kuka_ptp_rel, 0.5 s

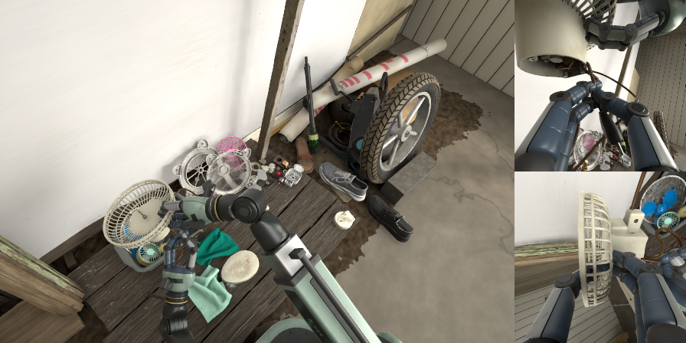R joints 0 115 41 36 -66 141, 635 -35 606, 68 54 -49, -37 -32 -87, 0, tips 0 7 138, 12 21 149, -12 20 149. L joints -11 69 25 145 -62 -37, 603 -60 495, 59 -63 51, -79 -57 22, 0, tips 0 -4 140, 12 -6 147, -12 3 143. Torso joints 19. Camera 250 83 1340, 36 -43 -82, -68 -72 8

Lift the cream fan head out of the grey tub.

; hold
